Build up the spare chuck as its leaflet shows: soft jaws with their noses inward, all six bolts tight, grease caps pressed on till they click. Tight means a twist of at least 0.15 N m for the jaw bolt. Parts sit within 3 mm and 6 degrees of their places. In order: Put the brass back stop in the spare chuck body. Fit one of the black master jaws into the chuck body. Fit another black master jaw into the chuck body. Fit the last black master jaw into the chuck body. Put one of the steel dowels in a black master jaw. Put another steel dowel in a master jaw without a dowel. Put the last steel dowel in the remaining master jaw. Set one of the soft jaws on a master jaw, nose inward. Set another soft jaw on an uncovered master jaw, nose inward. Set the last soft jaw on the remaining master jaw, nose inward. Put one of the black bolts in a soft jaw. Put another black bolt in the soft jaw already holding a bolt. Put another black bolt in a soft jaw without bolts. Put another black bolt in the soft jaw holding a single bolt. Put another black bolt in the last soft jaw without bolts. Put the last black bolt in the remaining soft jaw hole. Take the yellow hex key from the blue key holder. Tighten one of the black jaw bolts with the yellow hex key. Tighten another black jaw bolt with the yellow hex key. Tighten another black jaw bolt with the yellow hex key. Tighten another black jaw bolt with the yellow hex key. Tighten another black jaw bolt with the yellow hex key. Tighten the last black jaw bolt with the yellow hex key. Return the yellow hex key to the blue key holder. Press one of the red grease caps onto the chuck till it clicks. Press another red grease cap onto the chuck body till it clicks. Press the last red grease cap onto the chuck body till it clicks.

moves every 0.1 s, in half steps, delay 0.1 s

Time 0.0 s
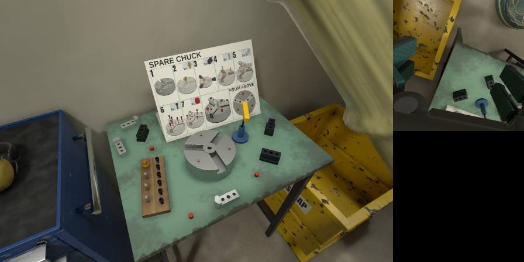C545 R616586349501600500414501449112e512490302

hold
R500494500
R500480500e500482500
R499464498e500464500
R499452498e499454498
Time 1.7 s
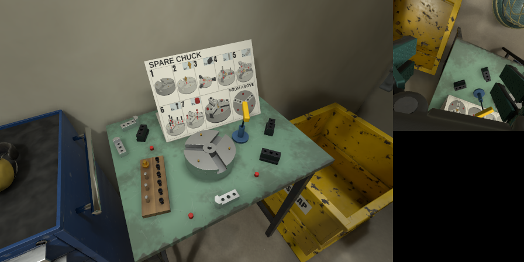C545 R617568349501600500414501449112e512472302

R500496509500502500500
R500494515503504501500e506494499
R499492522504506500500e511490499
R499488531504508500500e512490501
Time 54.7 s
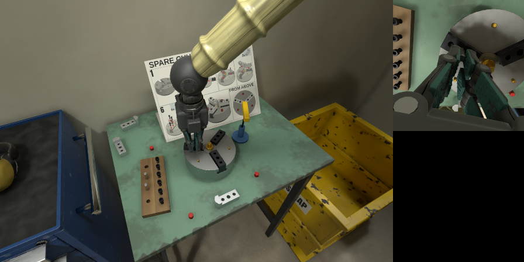C545 R494619352501600500599499517008e583481343

R500510500
R499512498
R499510498
hold
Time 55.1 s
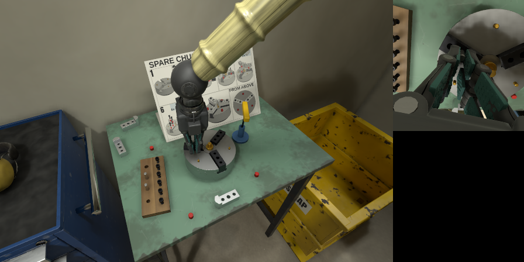C545 R494622352501600500599499517008e582481344

hold
R500500500
hold
hold
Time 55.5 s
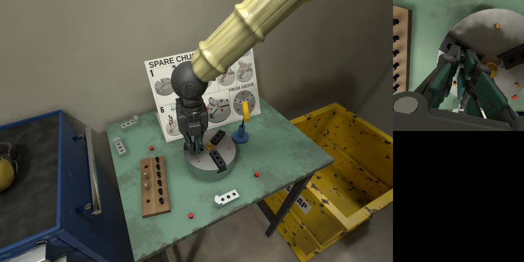C545 R494622352501600500599499517008e582481344

hold
R499500498500500500511
hold
hold
hold
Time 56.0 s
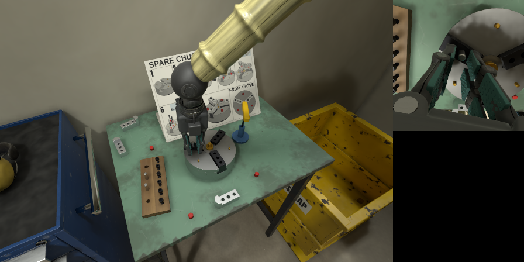C545 R494622352501600500599499517020e582481344

R500494500
R499476498
R489460492
R463458469
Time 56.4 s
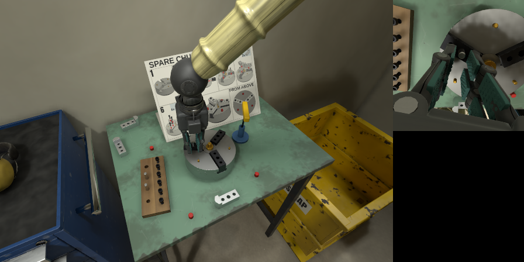C545 R493619352500600500599500517020e583481343

R438468447499498498508
R421490435e427492486
R418510433500496500500e415502489
R419522432e408506488
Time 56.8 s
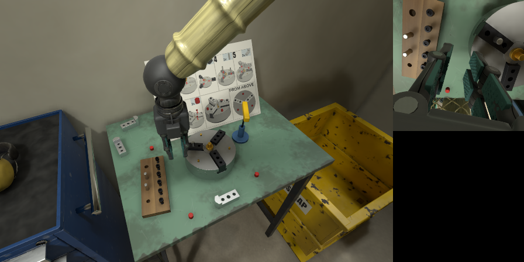C545 R480614341501600500598499518028e573477339

R420526433499498503500
R423538434498498501500
R434546445
R454550462499498503500
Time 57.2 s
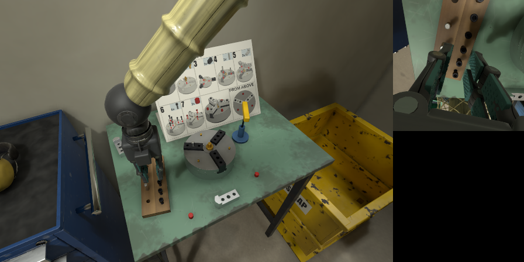C545 R463621326502600500598499520028e552479336

R475542481
R492524493
hold
hold
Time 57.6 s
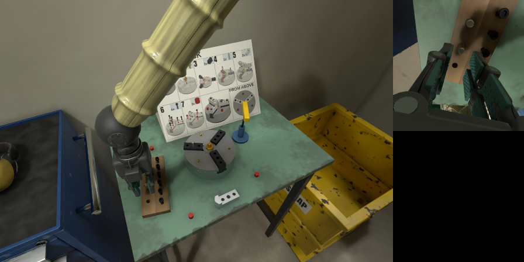C545 R458628323500600500598500521028e541483335

hold
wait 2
R503500501
hold
hold
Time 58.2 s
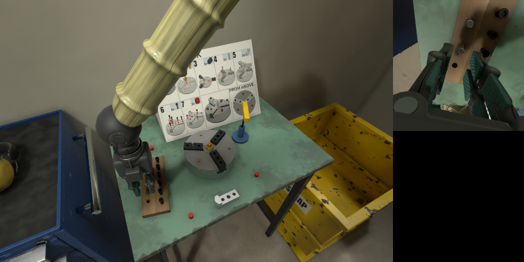C545 R459628323500600500598500521028e541483335

hold
R497520499
R497538499
R498534501e483520506
